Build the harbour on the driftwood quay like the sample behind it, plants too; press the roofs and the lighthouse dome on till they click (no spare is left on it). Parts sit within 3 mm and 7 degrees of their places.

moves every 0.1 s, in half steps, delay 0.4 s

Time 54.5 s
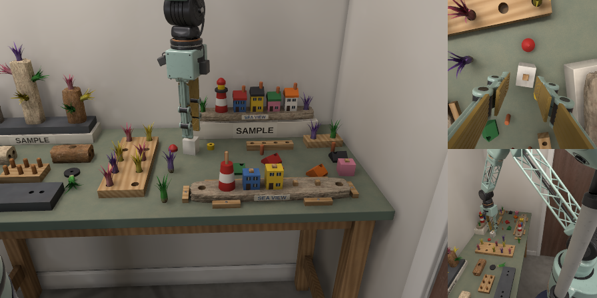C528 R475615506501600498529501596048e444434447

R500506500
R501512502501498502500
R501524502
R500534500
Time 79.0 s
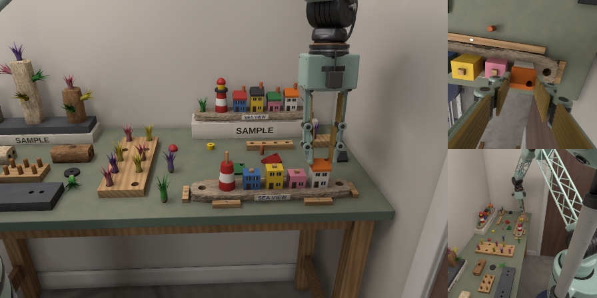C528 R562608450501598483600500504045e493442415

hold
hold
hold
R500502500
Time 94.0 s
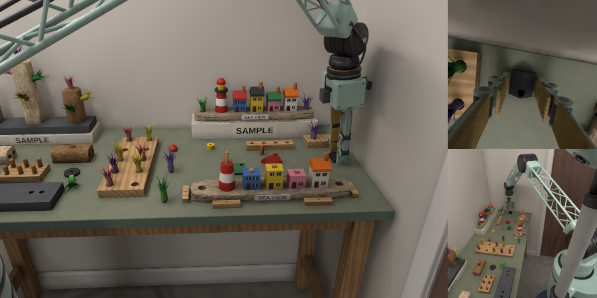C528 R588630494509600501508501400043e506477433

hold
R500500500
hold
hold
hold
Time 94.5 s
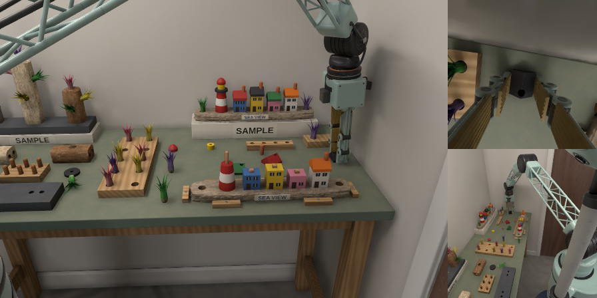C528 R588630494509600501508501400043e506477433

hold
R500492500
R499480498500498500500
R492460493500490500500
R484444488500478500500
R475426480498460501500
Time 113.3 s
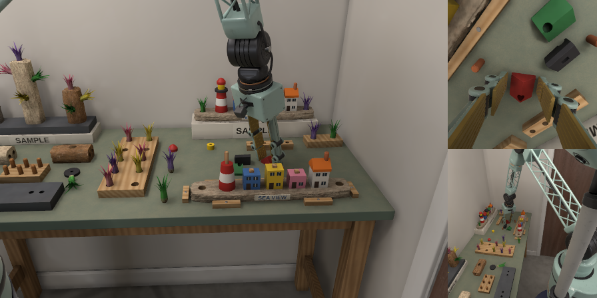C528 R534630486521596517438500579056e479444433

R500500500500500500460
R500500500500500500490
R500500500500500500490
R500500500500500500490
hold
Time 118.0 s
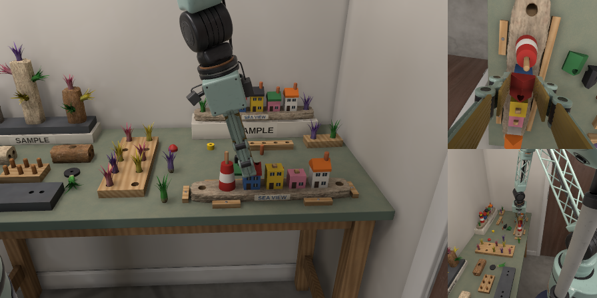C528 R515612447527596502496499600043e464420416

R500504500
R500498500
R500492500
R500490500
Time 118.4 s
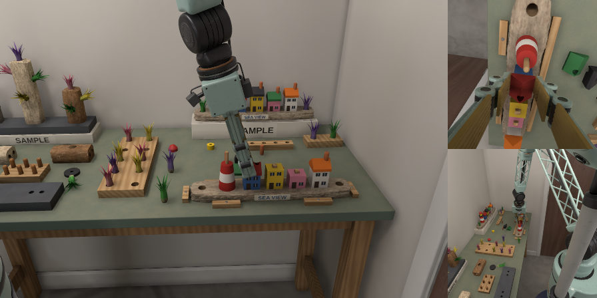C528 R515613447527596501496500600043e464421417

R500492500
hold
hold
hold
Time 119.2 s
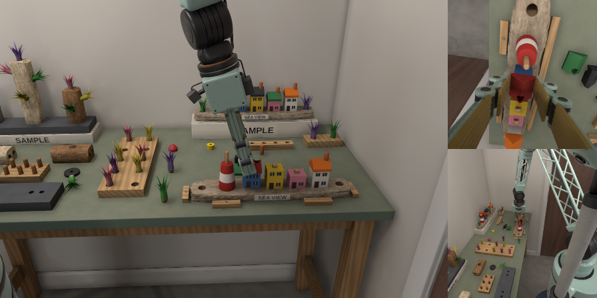C528 R515611447527596501496500600043e463420415

hold
hold
hold
R500500500500500500511
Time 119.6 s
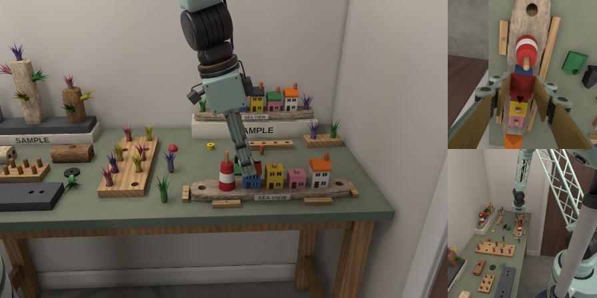C528 R515612447527596501496500600043e463420416

hold
hold
hold
hold
hold
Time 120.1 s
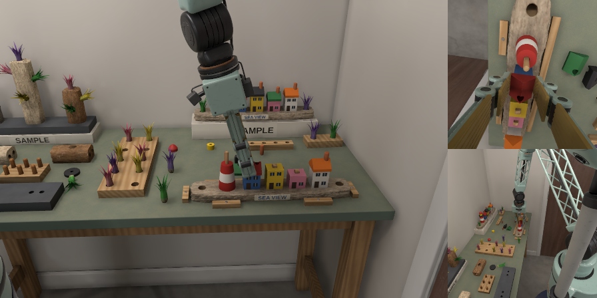C528 R515612447527596501496500600045e464420416

R500494500500500500496
R500484500
R500470500
R498460505
R495464516499500503500
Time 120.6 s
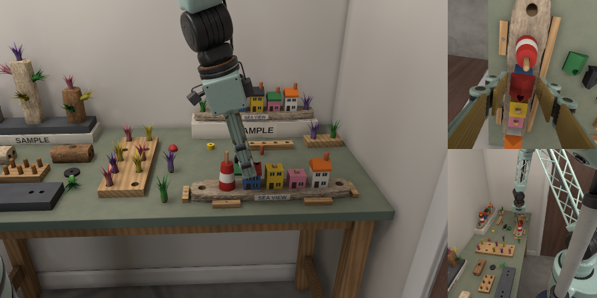C528 R515612447527596501496500600054e464420416

R493476532499500507500
R490490552499500510500
R482498563500500512500
R479510578501500513500
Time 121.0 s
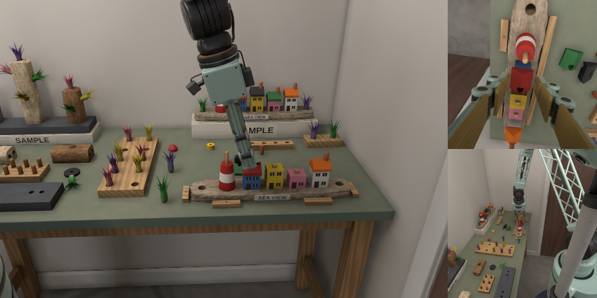C528 R515605448527596501496500600050e460416413

R477522591502500515500
R474540601501500518500
R473554600502500520500
R476558589503500517500
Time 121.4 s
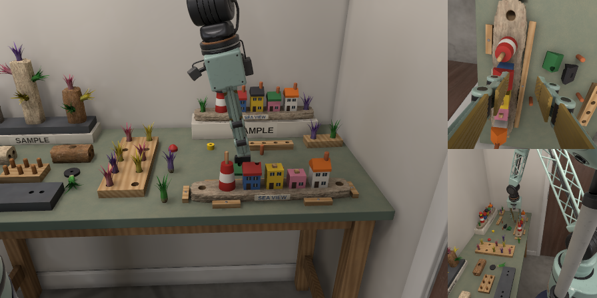C528 R511604461518598500496501600050e457418418

R480554575503500514500
R486542556506500510500
R492528534506500506500
R495514516505500504500
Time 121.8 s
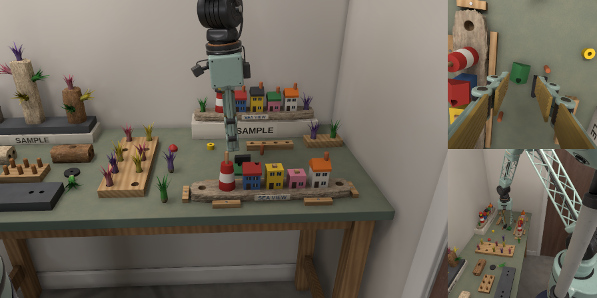C528 R506612480507600498497502600050e460427429

hold
hold
hold
R502502499502502499474
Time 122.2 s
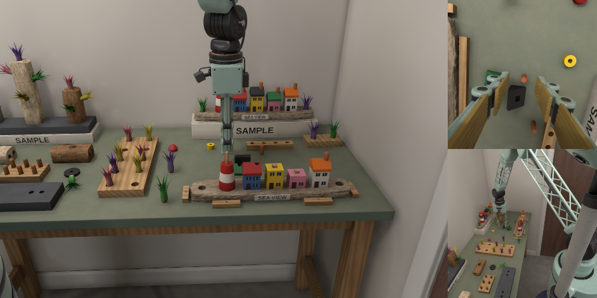C528 R503620491500600499497501600050e463437439

R502504499
R499506498
R500512500
R500518500
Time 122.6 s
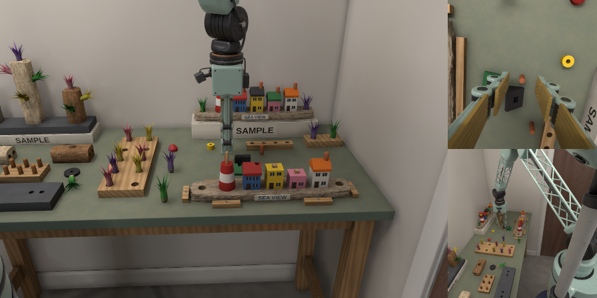C528 R503620491500600500497500600050e464438439

R500520500
R500520500
R500514500
R500508500
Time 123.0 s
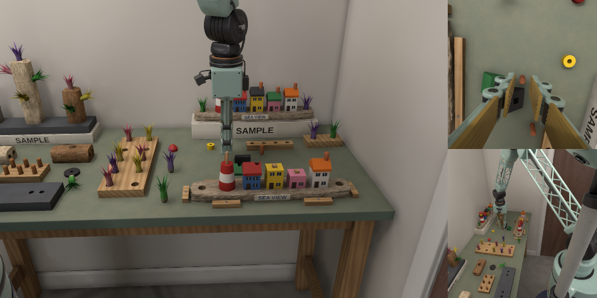C528 R503622491500600501497499600024e464438439

R500502500
hold
hold
hold
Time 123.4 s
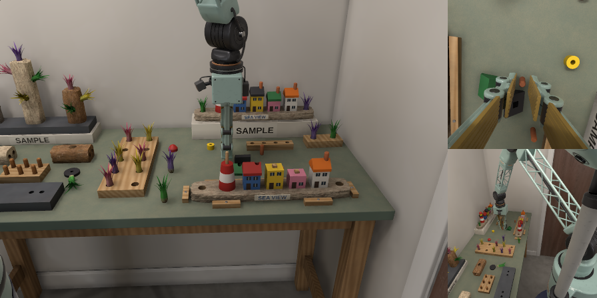C528 R503626491500600500497500600024e466441441

R500500500500500500476
hold
hold
hold
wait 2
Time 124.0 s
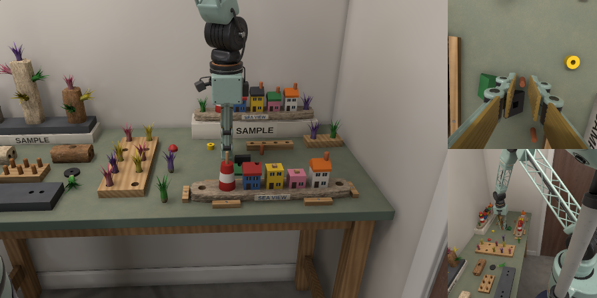C528 R503626491500600500497500600024e466441441

hold
hold
R500492500
R501480497
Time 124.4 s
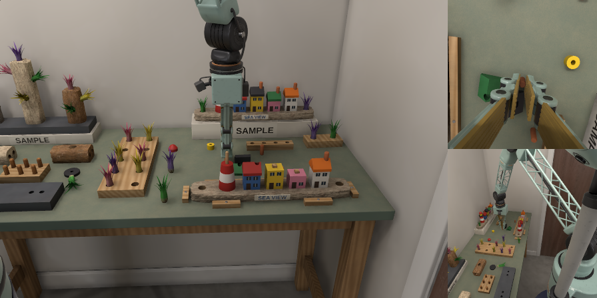C528 R503626491500600500497500600010e466441441

R502462495
R505446488
R513428470
R522418449
R530422426
R537434411
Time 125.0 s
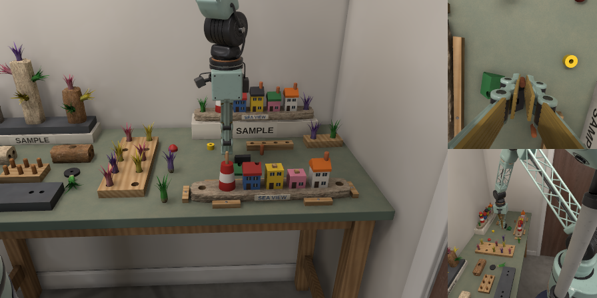C528 R503622491501600501497499600010e464438439

R541452401
R542470399497498502500
R539488402
R537498411
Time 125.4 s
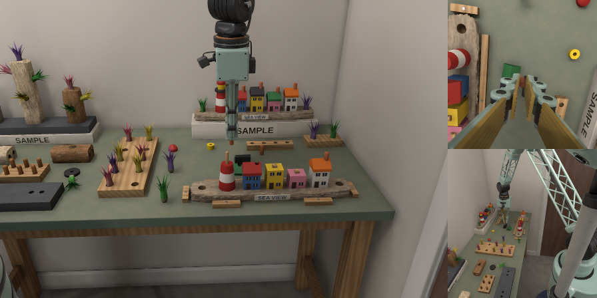C528 R507605480501600502497498600010e462426425

R529504429
R523508451
R514514472
R505518488
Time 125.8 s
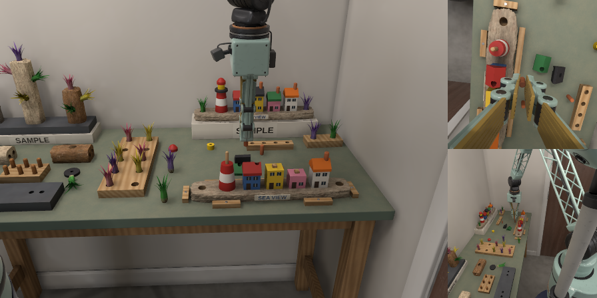C528 R517598457499600502497498600010e467417407

R501512497
R499504498
hold
hold
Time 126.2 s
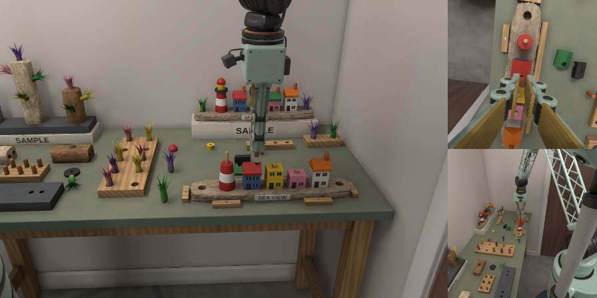C528 R521599448499600502497498600010e470417404

R501502502
R503506501
R500514500
R500518500
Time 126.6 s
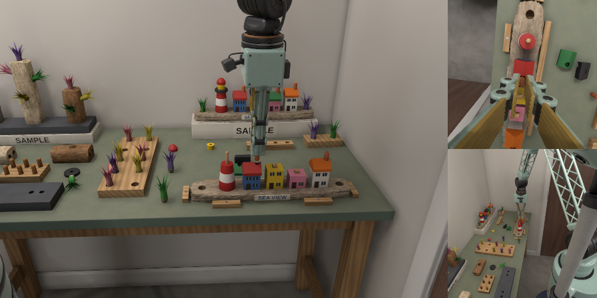C528 R521601447500600501497499600010e470418405

R500520500
R500518500
R500514500
R500510500
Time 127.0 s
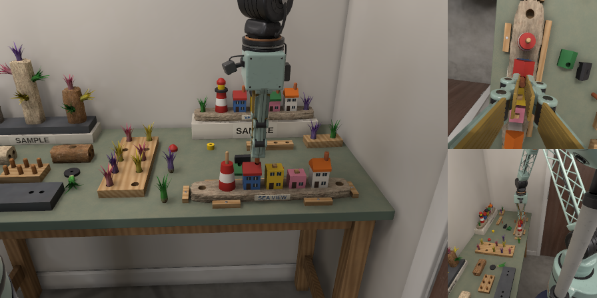C528 R522603447500600500497500600010e471419406

hold
hold
R500502500500500500511
hold
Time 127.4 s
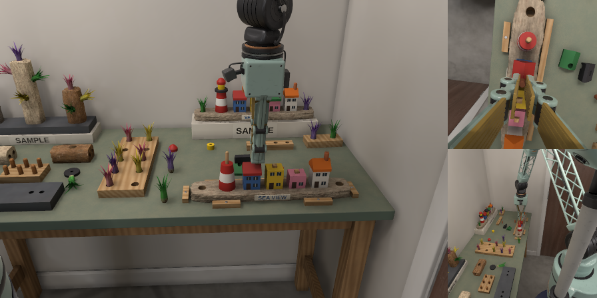C528 R522606447500600501497499600010e473421407

hold
hold
hold
hold
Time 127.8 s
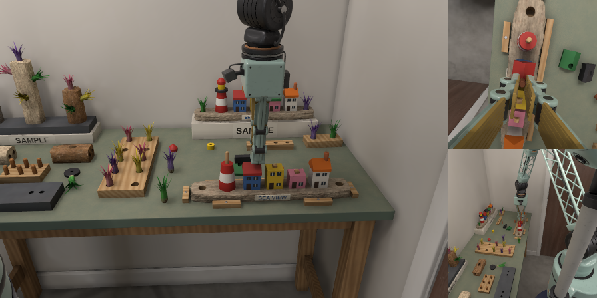C528 R522606447500600501497499600017e473421407

R500490500500500500537
R500478500
R499464503500502500500
R499456507499506503500
R498460517499518507500
R495472528501534511500
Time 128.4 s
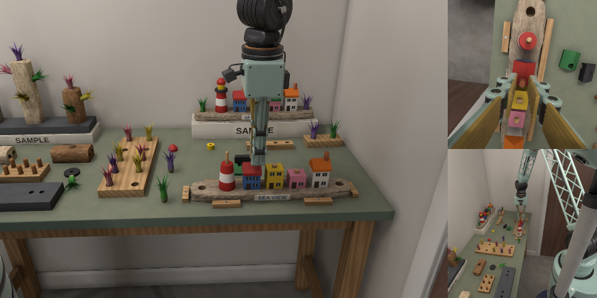C528 R522606447500600501497499600023e473421407

R491488546503552517500
R488498560506566522500
R489508570510574522500
R488514573514578522500
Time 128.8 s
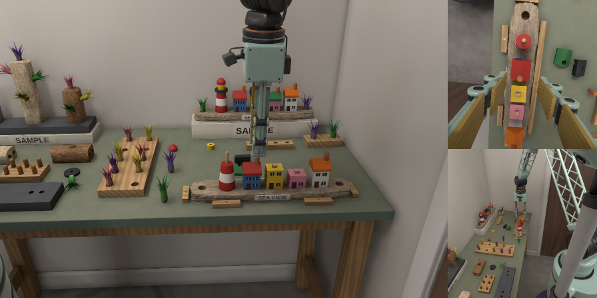C528 R521597449498600501503499600058e469417404

R488526573518580520500
R489542570521578518500
R491546558521564513500
R495544544520552507500
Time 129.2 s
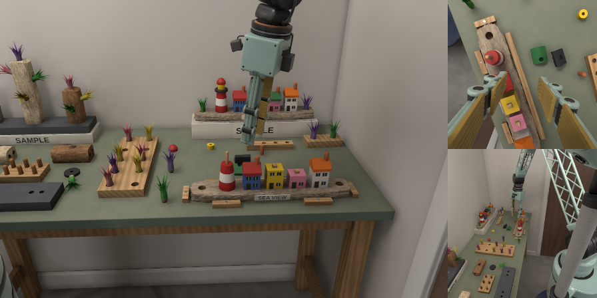C528 R519596461487599507547500588058e473421407

R495542537516544505500
R495542532515540503500
R498542529513534502500
R498536524512530500500
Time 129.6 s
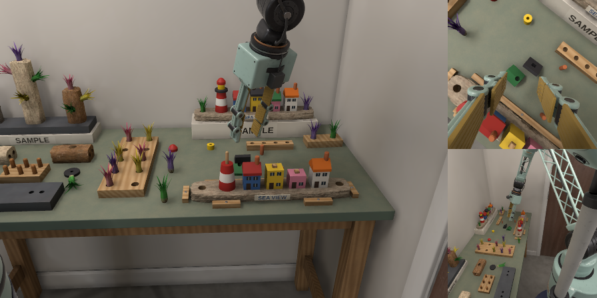C528 R516604476483595526586501550058e478426411

R497534523509528500500
R497530515507520501500
R499522510504514500500
hold
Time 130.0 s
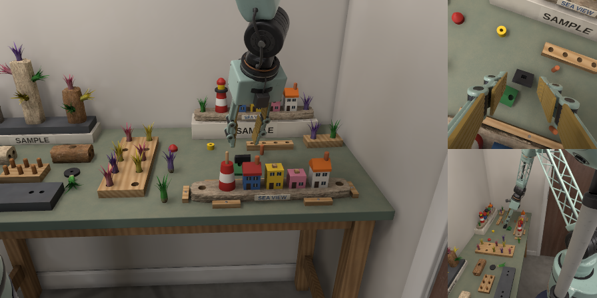C528 R515613483490591539597500523058e481431414

R498502501502502499500
R502500499
hold
R500502500
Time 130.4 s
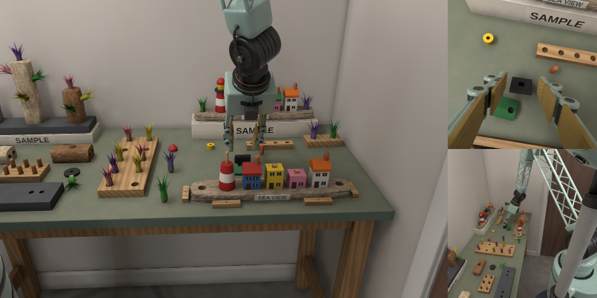C528 R515619487497589545600500506058e482435419

R500504500500498500500
R501512502
R501522502
R499530503
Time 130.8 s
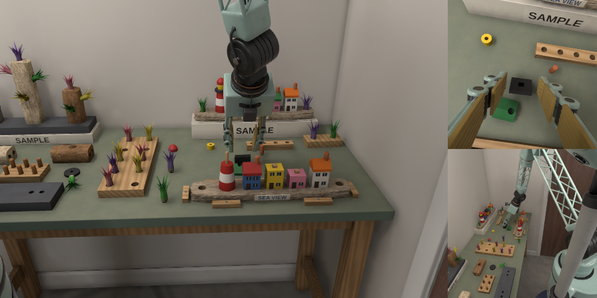C528 R515619487498589546600500506058e482435419

R501534502
R500534500
R500524500500500500500
R500512500
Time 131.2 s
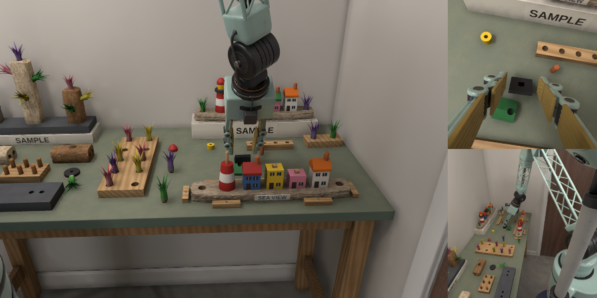C528 R515622487497589545600500507058e483437420

R502506499
hold
hold
hold
